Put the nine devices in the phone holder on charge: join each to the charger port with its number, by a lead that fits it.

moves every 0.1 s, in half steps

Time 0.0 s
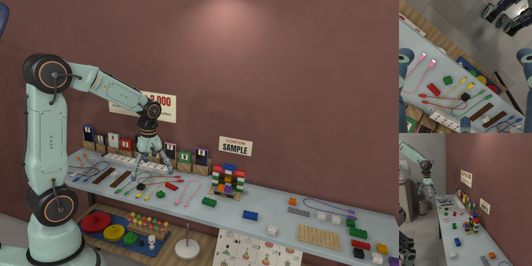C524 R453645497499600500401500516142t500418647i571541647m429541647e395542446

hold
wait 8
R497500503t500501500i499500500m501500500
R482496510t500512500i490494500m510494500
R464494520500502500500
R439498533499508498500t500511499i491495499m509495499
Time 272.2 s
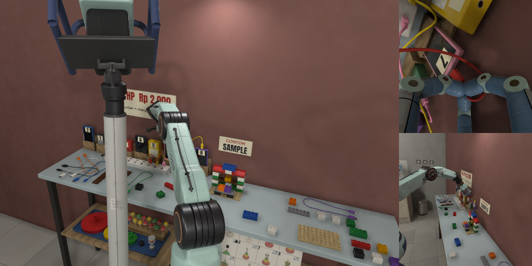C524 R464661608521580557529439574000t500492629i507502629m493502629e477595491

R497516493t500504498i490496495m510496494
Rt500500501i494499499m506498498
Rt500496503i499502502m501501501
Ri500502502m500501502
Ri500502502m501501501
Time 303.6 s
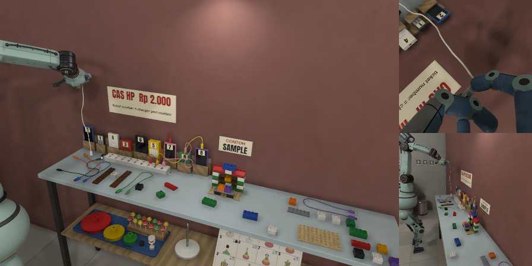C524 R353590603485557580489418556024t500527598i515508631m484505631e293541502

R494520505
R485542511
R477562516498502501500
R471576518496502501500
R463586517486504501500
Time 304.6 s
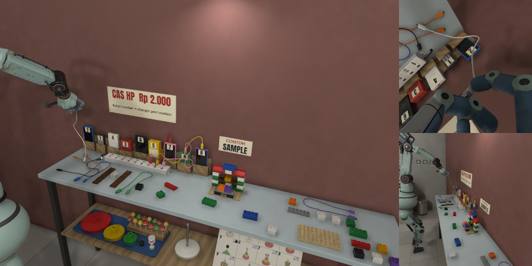C524 R335631609493581558499441581024t500527598i515508631m484505631e296542506

R458590503458518503500
R460590497458518503500
R463590487457516502500
R466592480455516503500
R477592472457518502500
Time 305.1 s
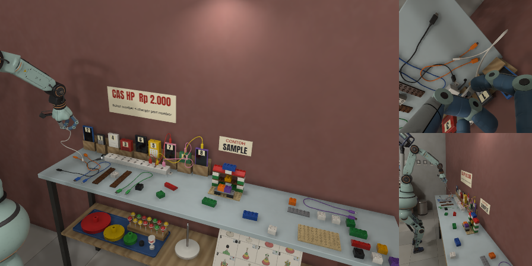C524 R326656605497597523513478597024t500527598i515508631m484505631e301546521

R487594465460518502500
R496592456462516503500
R502588449465514503500
R507586445470512502500
R509584444474508502500
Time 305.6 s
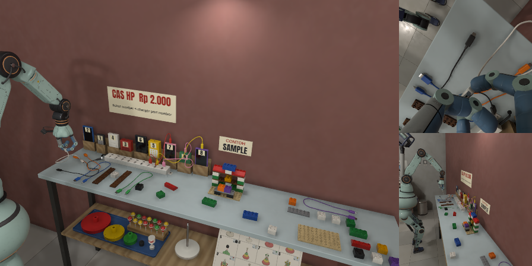C524 R326680591497600491526509596024t500527598i515508631m484505631e306555538

R509580447486504501500
R509576451494502499500
R512566459
R512550469
R508536477
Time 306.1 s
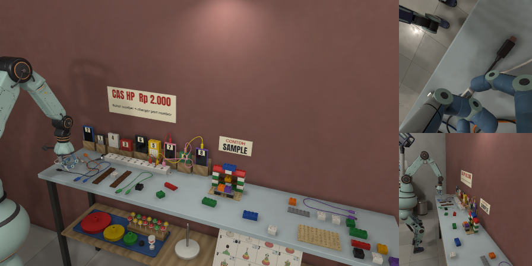C524 R328698580496599487527514595024t500527598i515508631m484505631e312561546

R505528484
R500526483
R495524484
R494520485
R495518486
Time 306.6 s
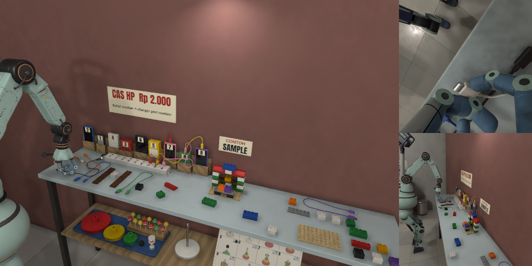C524 R328704576497599487527514595024t500527598i515508631m484505631e313564549

R498514494
R500510500
R500506500
hold
R500500500
hold
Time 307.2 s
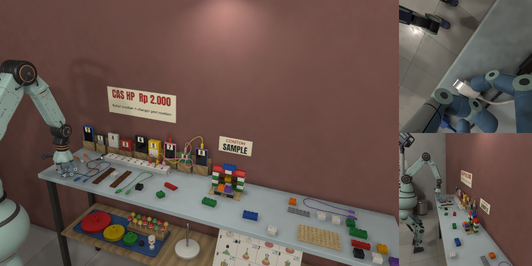C524 R328706575497599487527514595024t500527598i515508631m484505631e314565550

hold
hold
hold
Rt500500501i494499497m506500497
Rt500500501i498500499m502500499
R500498500t500499500i501501500m499501500
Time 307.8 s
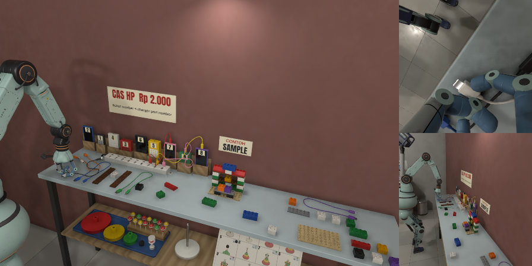C524 R328706575497599487527514595024t500527598i515508631m484505631e314565550

R500496500498500501500t500497501i503502500m497502500
R501492504490498503500t500493504i505503500m495503500
R501488509481496504500t500472522i510506501m490508501
R503486510477496506500t500467526i506504501m494506501
R503484510476496508500t500469522i501501501m499503501
